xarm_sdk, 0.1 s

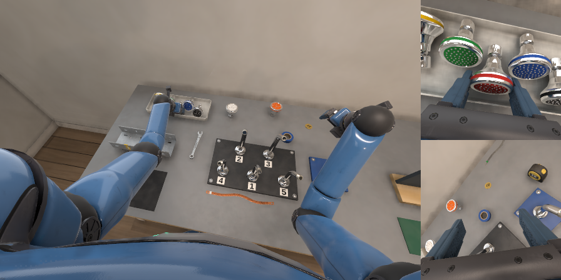R 572 -354 286, 59 -16 -79, -57 -78 -26, 94. L 761 333 33, 58 0 -82, 0 -100 0, 64. Base. Camera 100 13 799, 54 10 -84, 19 -98 0
right.set_servo_cartesian([572.1, -353.7, 285.6, -161.7, -33.3, -46.6])
right.set_gripper_position(850)
left.set_servo_cartesian([760.8, 333.3, 32.7, -179.9, -35.1, 0.1])
left.set_gripper_position(581)
base.move(0.0, 0.0, 0.0)

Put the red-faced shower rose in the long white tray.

right.set_servo_cartesian([572.2, -353.7, 285.7, -161.7, -33.3, -46.6])
left.set_servo_cartesian([760.9, 333.2, 32.3, -179.9, -35.0, 0.1])
left.set_gripper_position(716)
base.move(-0.1, 0.0, 0.0)
